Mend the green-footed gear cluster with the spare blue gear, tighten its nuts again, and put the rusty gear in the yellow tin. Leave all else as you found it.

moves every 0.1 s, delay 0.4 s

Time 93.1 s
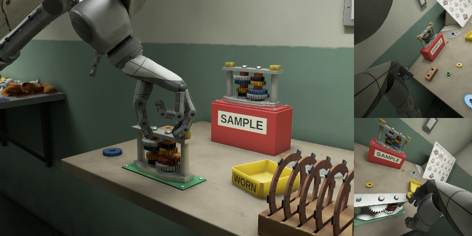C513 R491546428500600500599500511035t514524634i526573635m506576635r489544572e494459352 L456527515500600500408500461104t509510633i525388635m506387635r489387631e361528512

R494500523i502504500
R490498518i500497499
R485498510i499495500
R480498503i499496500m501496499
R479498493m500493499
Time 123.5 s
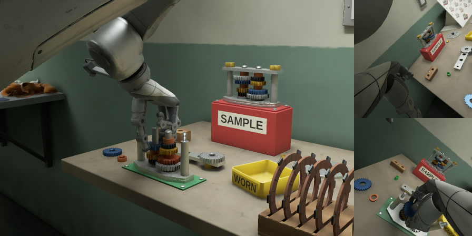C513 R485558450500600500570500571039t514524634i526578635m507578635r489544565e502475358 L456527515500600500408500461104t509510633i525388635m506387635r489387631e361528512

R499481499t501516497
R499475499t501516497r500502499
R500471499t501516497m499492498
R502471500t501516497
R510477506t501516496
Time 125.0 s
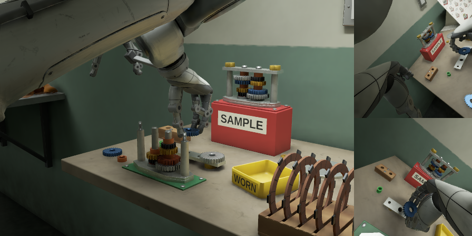C513 R505558464499600499570501571039t514524634i526578635m507578635r489547560e505486363 L456527515500600500408500461104t509510633i525388635m506387635r489387631e361528512

Rt500499500i500501500m500501500
hold
Ri500501500m500501500
Rt500499500i500501500m500501500
Rt500497500i500503500m500503500
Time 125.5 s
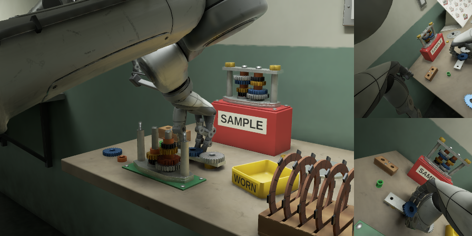C513 R505566465500600500570500571041t514522634i526579635m507579635r489547560e506490364 L456527515500600500408500461104t509510633i525388635m506387635r489387631e361528512

Rt499493499i500506500m500505500r500499503
Rt499495500i500505500r500497506
Ri500502500r500497507
R499498498m500501500r500498507
R499491498e498495500
R499481498t500503500i500499500m500498500r500500504
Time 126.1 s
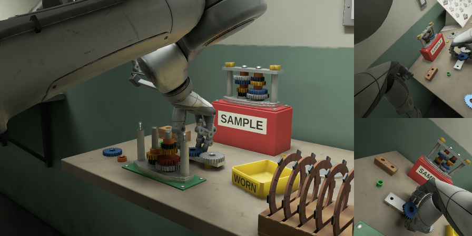C513 R505566465500600500570500571052t513516634i526585635m507584635r489546563e506490364 L456527515500600500408500461104t509510633i525388635m506387635r489387631e361528512

R499468497t501506500i500495500m500495500r500500502
R497458494t502509500i500492500m500492500
R492453486t502510500i500490500
R487455477t501504500i500496500m500495500
R481467466t501503500i500496500m500496500
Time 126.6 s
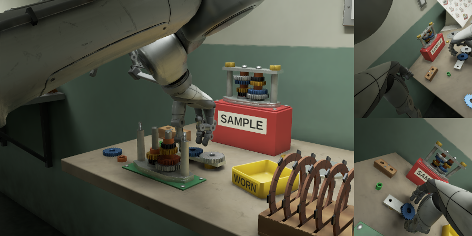C513 R505561464500600500570500571051t513517634i526585635m507584635r489544571e505487364 L456527515500600500408500461104t509510633i525388635m506387635r489387631e361528512

R477482459t500502499i499499500m500498500
R479501461t500507498i499496499m500497499r500500497
R483516469t500499500i500501500m500501500r499500500
R490523482t500502500i500499500m500498500r500500499
R496524494t500505499i500498500m500497499r500500498
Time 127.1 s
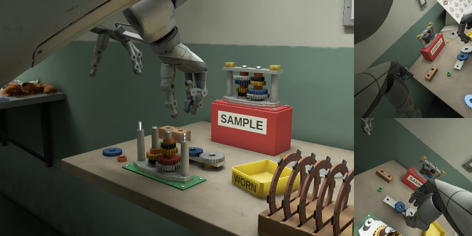C513 R497540451500600501570499571032t515527634i526574635m507575635r489543571e505471350 L456527515500600500408500461104t509510633i525388635m506387635r489387631e361528512

R499520498t500499500i500500501m500499500r500500501e501507507
R499513499t499500500i500501500
R499506499t500503500i500499500m500498500r500501500
Rt500500501i500497500m500498501r500500501
Rt500502501i500496500m500496500
